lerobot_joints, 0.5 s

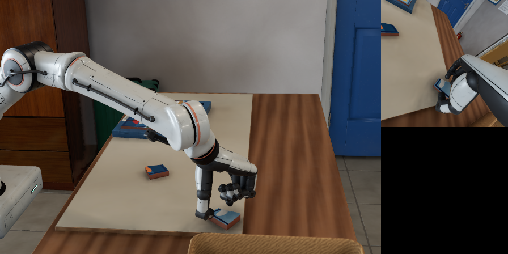R joints 24 47 58 13 86 -117, 760 -158 38, -1 0 -100, 55 83 0, 31, tips 23 30 158, 22 103 160, 9 62 105, -14 57 93, -30 55 85. Torso joints 385. Base. Camera 857 -1289 697, -13 92 -37, 99 13 -3
{"j1.pos": 24.0, "j2.pos": 46.5, "j3.pos": 57.7, "j4.pos": 13.4, "j5.pos": 86.5, "j6.pos": -116.8, "grip.pos": 23, "thumb_x.pos": 22.8, "thumb_y.pos": 29.8, "thumb_z.pos": 157.8, "index_x.pos": 22.5, "index_y.pos": 103.2, "index_z.pos": 159.9, "middle_x.pos": 8.8, "middle_y.pos": 62.0, "middle_z.pos": 105.1, "ring_x.pos": -14.0, "ring_y.pos": 57.5, "ring_z.pos": 93.4, "little_x.pos": -30.2, "little_y.pos": 55.2, "little_z.pos": 84.8, "t1.pos": 384.6, "forward.pos": 0.0, "left.pos": 0.0, "turn_left.pos": 0.0}

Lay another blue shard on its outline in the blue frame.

{"j1.pos": 23.4, "j2.pos": 48.8, "j3.pos": 55.7, "j4.pos": 13.4, "j5.pos": 86.3, "j6.pos": -117.4, "grip.pos": 23, "thumb_x.pos": 22.9, "thumb_y.pos": 29.9, "thumb_z.pos": 157.8, "index_x.pos": 22.7, "index_y.pos": 102.6, "index_z.pos": 159.8, "middle_x.pos": 8.8, "middle_y.pos": 62.0, "middle_z.pos": 105.2, "ring_x.pos": -14.2, "ring_y.pos": 57.5, "ring_z.pos": 92.7, "little_x.pos": -29.8, "little_y.pos": 55.3, "little_z.pos": 84.8, "t1.pos": 384.7, "forward.pos": 0.1, "left.pos": 0.2, "turn_left.pos": 0.0}
